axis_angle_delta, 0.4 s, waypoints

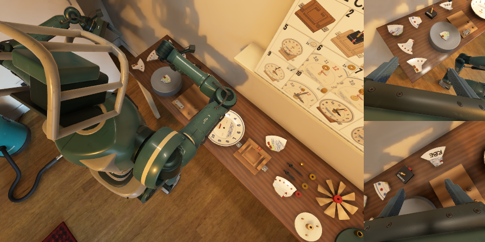R 491 -28 142, 40 -25 -88, -54 -84 0, 88. L 410 336 204, 32 -55 -77, -87 -49 -1, 110. Base. Camera 15 -349 906, 28 25 -93, 54 -84 -6

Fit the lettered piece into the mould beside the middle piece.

right position: 2.1 -4.2 -1.7; rotation: 0.08 0.10 -0.99 31.0
left position: 0.0 0.0 0.0; rotation: -1.00 0.00 -0.06 0.4
base: 0.0 0.0 0.0
